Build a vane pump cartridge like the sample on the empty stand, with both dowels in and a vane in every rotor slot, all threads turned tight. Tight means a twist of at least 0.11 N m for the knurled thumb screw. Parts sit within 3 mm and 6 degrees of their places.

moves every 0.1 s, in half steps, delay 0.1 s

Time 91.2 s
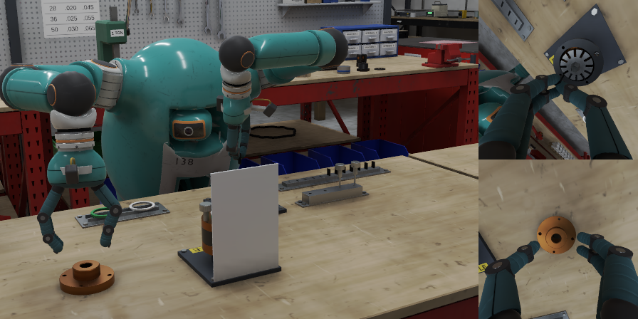C515 R437594492503599486402500480058t500462645i512537646m488537646e395543563 L497585588498594533474532409000t500505644i512495646m488497645e551533622

hold
hold
L500500500
hold
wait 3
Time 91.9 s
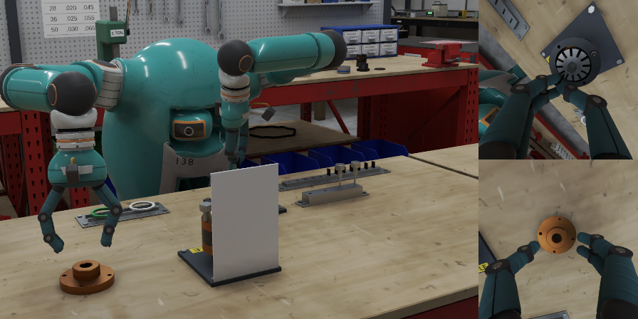C515 R437594492503599486402500480058t500462645i512537646m488537646e395543563 L497586588498595533474531408000t500505644i512495646m488497645e551533622

L502502502502500504500
L504504504504502512500
L504508504504502514500
L502510504
L500512502
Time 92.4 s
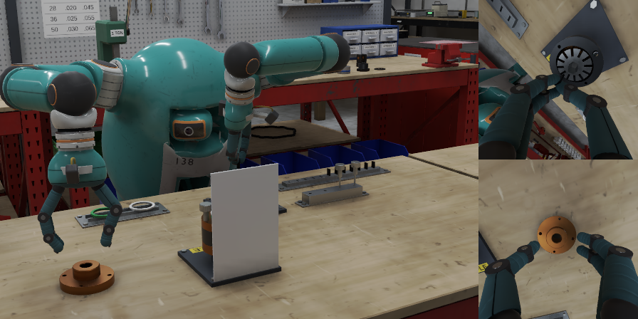C515 R437594492503599486402500480058t500462645i512537646m488537646e395543563 L498587589491593535471531409000t500505644i512495646m488497645e554535623

L498510500
L500508500
L500508500
L500508500
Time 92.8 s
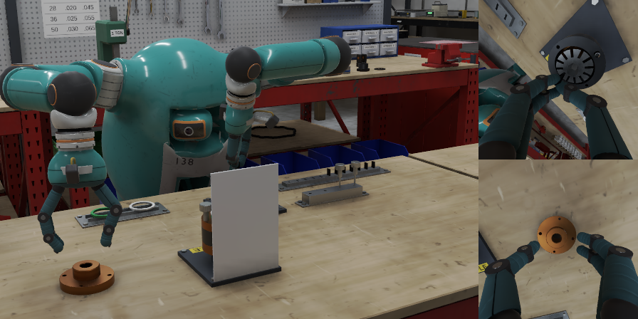C515 R437594492503599486402500480058t500462645i512537646m488537646e395543563 L498589589491593535471531409000t500505644i512495646m488497645e554536623

L500500500
hold
hold
hold
